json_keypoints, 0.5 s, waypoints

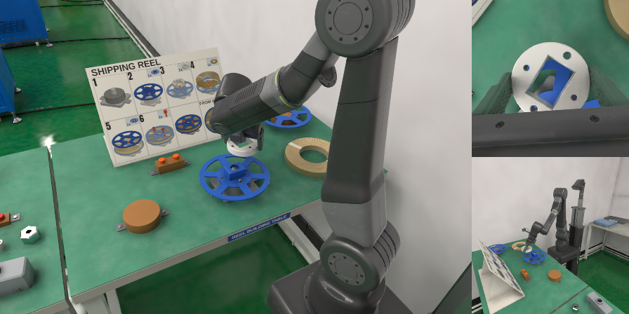R 497 20 909, 31 -30 -90, -71 -71 0, 91. Base. Camera -178 408 1464, 69 -37 -62, -46 -89 2
{"arm": {"points": [460.4, 56.0, 1017.1, 536.5, 58.6, 909.1, 458.2, -19.5, 908.7]}, "base": [0.0, 0.0, 0.000]}

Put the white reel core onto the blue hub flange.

{"arm": {"points": [418.3, 113.3, 1002.2, 488.7, 102.1, 893.2, 407.2, 42.3, 893.6]}, "base": [-0.1, 0.0, 0.000]}
